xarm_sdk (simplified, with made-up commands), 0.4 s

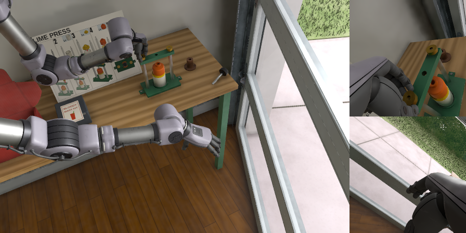R 622 23 64, 0 0 -100, 100 0 0, 96, tips 15 -12 123, 26 105 124, 5 106 125, -16 106 122, -40 102 103. L 418 400 198, 1 -1 -100, -27 -96 0, 24, tips 15 -27 124, 22 -66 125, 5 -66 125, -11 -40 66, -27 -38 59. Base. Camera 566 -571 961, -3 64 -77, 100 -4 -7
right.set_servo_cartesian([622.4, 23.2, 63.7, 180.0, 0.0, 90.0])
right.set_gripper_position(850)
right.move_thumb(15.0, -12.1, 123.1)
right.move_index(25.9, 105.4, 124.4)
right.move_middle(5.0, 106.3, 125.3)
right.move_ring(-16.1, 106.2, 121.7)
right.move_little(-39.7, 102.0, 103.2)
left.set_servo_cartesian([417.7, 399.7, 198.4, 179.9, -0.7, -15.7])
left.set_gripper_position(216)
left.move_thumb(15.0, -26.9, 124.0)
left.move_index(22.2, -66.3, 125.4)
left.move_middle(5.0, -66.3, 125.4)
left.move_ring(-11.3, -40.4, 66.0)
left.move_little(-27.1, -38.0, 59.2)
base.move(0.0, 0.0, 0.0)

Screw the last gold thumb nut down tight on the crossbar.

right.set_servo_cartesian([621.9, 23.3, 63.5, 180.0, 0.0, 90.0])
left.set_servo_cartesian([417.6, 399.6, 197.7, 180.0, -0.2, -19.7])
left.set_gripper_position(63)
left.move_thumb(15.9, -35.1, 122.3)
left.move_index(22.1, -61.4, 124.1)
left.move_middle(5.0, -61.4, 123.8)
left.move_ring(-11.4, -40.4, 64.5)
left.move_little(-27.5, -38.1, 58.7)
base.move(-0.1, -0.1, 0.0)
